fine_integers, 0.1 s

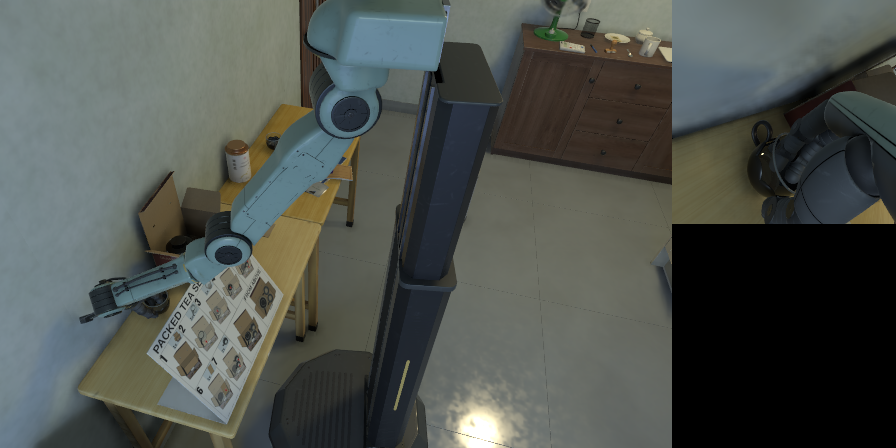R 601 -24 769, -25 -12 -96, 26 -96 5, 25, tips 20 34 148, 31 79 150, 8 79 150, -13 49 80. Base. Camera 64 755 1881, 2 -73 -68, -100 -6 4
60147,-2415,76907,29992,3886,-4130,2543,1956,3414,14814,3073,7877,14980,809,7856,14956,-1346,4867,7987,0,0,0

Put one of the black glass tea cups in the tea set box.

60113,-2428,76748,30011,3891,-4085,2600,1965,3377,14814,3092,7919,14984,831,7937,14958,-1346,4868,8045,8,1,-3
